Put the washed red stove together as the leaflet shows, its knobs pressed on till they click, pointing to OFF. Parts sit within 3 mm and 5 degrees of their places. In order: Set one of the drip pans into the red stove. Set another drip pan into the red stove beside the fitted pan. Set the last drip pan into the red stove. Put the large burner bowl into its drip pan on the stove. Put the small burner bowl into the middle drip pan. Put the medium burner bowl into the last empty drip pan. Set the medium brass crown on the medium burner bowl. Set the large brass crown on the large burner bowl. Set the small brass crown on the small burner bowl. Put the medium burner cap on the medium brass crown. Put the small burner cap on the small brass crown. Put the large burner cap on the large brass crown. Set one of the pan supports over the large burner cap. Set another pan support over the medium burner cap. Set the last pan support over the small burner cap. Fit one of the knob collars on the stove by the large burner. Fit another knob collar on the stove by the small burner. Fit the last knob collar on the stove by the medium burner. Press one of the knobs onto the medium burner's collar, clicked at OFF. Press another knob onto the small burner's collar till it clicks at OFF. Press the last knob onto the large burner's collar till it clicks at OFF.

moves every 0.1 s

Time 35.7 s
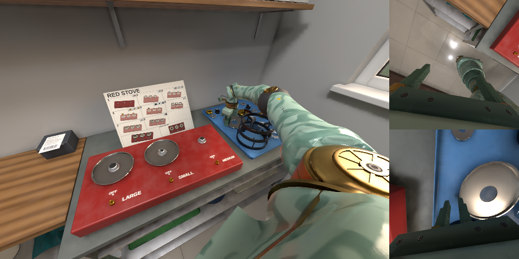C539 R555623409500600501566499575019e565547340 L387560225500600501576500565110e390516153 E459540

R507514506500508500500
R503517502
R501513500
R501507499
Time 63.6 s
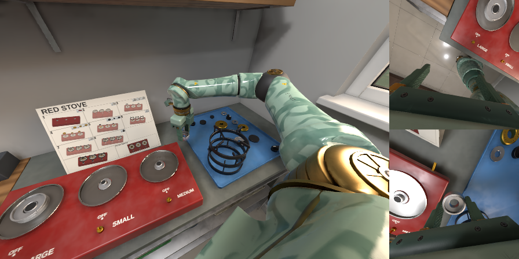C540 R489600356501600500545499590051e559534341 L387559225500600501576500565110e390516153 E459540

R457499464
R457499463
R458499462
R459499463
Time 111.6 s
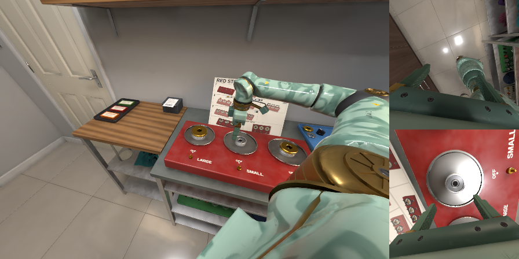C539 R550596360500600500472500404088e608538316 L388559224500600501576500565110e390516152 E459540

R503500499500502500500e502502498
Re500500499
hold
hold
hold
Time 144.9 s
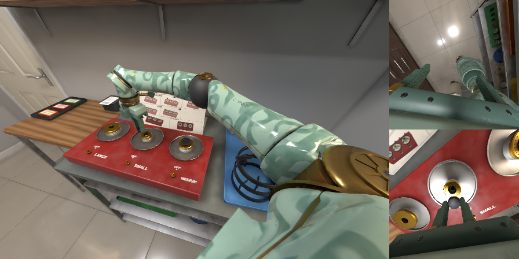C539 R444590358500600500580500440027e512534332 L388559224500600501576500565110e390516152 E459540

R507518510
R504518505
R502513501
R500510500
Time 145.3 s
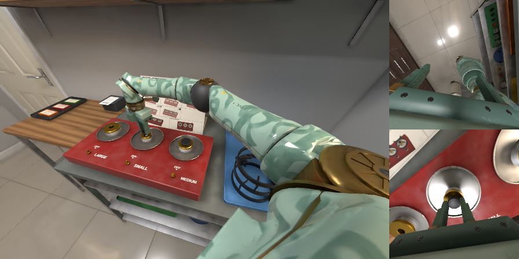C539 R446598361500600500580500440027e512538333 L388559224500600501576500565110e390516152 E459540

R500509500
R500506499
hold
hold
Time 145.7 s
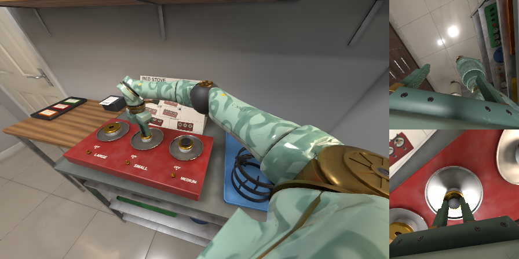C539 R446600361500600501580500440027e512540333 L388559224500600501576500565110e390516152 E459540

R500500500
hold
hold
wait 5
R500500500500500500539
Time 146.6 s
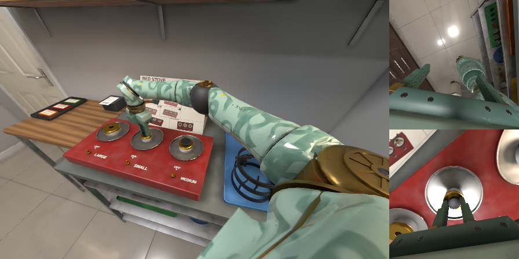C539 R446600361500600500580500440027e512540332 L388559224500600501576500565110e390516152 E459540

hold
hold
hold
R502498500
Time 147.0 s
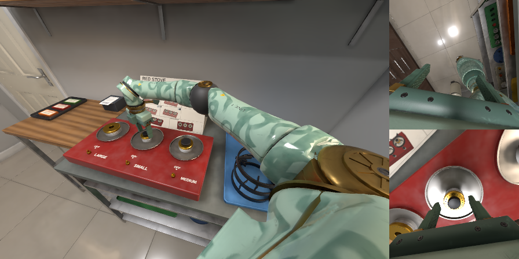C539 R445600361500600500580500440066e512540332 L388559224500600501576500565110e390516152 E459540

R508494503
R517491508
R531492513
R542496516500499500500
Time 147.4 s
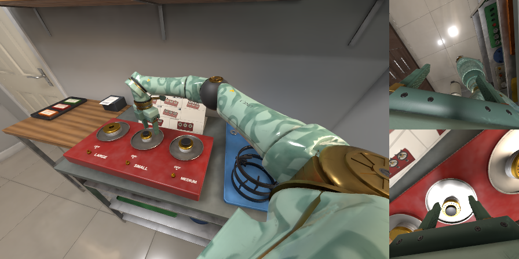C539 R455597365500600501580500440066e519538336 L388559224500600501576500565110e390516152 E459540

R549499516
R552501514499499500500
R553502513499499500500
R553503512
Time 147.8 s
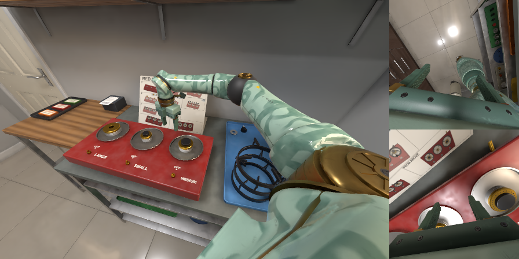C539 R477598371500600500581500441066e541537341 L388559224500600501576500565110e390516152 E459540

R552503510500499500500
R553502509
R554502508500499500500
R553503508
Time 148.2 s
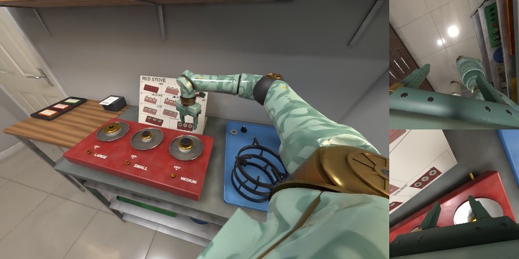C539 R499599375499600501582501442066e561537341 L388559224500600501576500565110e390516152 E459540

R550503507499499499500
R545502506
R535501504
R523501503
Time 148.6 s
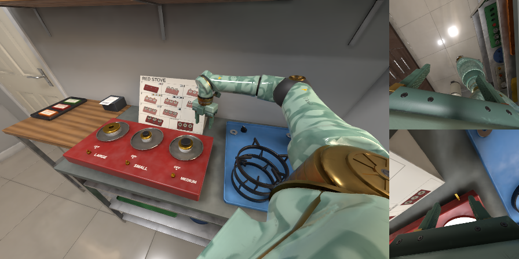C539 R516600377500600500582500443066e576538338 L388558224500600501576500565110e390516152 E459540

R510500501
R503500500
hold
hold
B500500499
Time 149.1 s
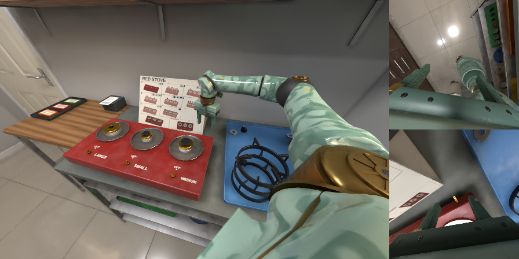C539 R518600378500600500582500443066e577538337 L388559224500600501576500565110e390516152 E459540

B501501494
B501503485
B502505475
B504507465
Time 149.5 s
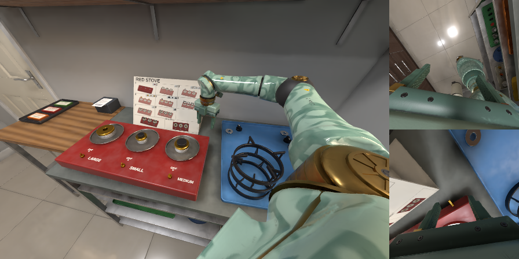C539 R518600378500600500582500443066e576538338 L388559224500600501576500565110e391516151 E459540

B505509455
B506511447
B506512439
B507514432
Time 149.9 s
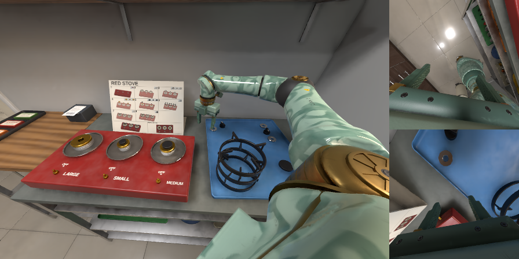C539 R518600378500600500582500443066e575538339 L388559224500600501576500565110e392516149 E459540

B508515427
B509515423
R500500500 B509516420
B508516419
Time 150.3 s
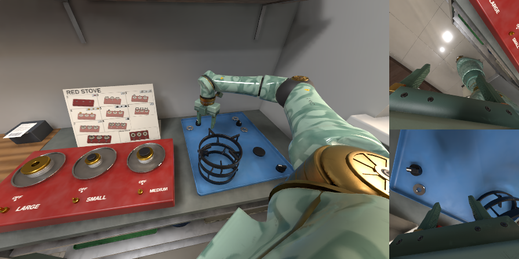C540 R518600377500600500582500443066e575538339 L388559224500600501576500565110e393516149 E459540

B509516418
B509516419
B509515422
B508515424
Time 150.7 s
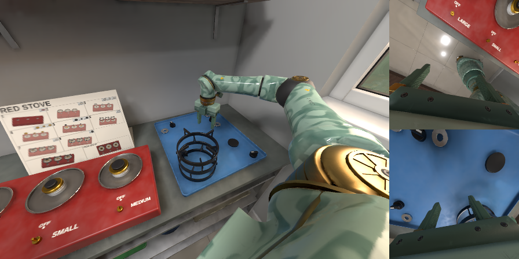C539 R518600378500600500582500443066e575538339 L388559224500600501576500565110e393516149 E459540

B507514431
B507513435
B506511443
B505510451
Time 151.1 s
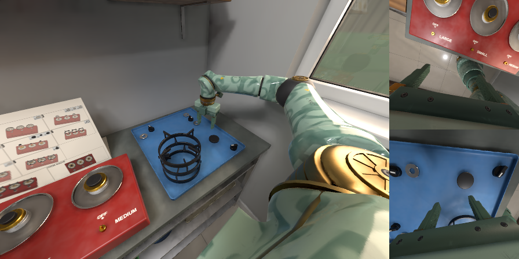C540 R518600378500600500582500443066e576538338 L388559224500600501576500565110e392516150 E459540

B504508461
B503506470
B502504480
B501502489
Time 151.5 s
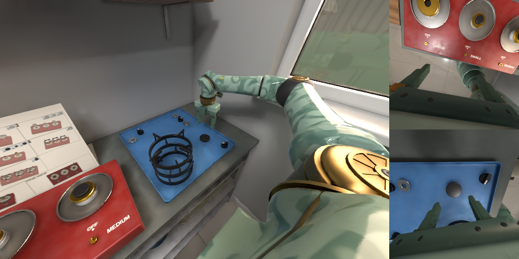C539 R518600378500600500582500443066e577538337 L388559224500600501576500565110e390516152 E459540

hold
hold
R500506500
R500514500
